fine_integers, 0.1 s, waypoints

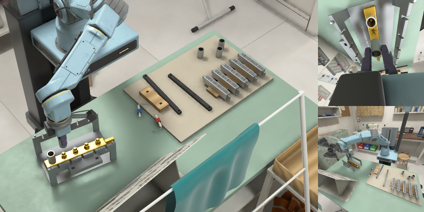R 531 -367 121, 0 0 -100, -98 20 0, 22. Camera 1408 -803 1369, -48 45 -75, 66 75 3
53129,-36651,12126,-19835,24343,66,2152

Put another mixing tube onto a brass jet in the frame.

53221,-37013,9473,-19720,24432,-18,0
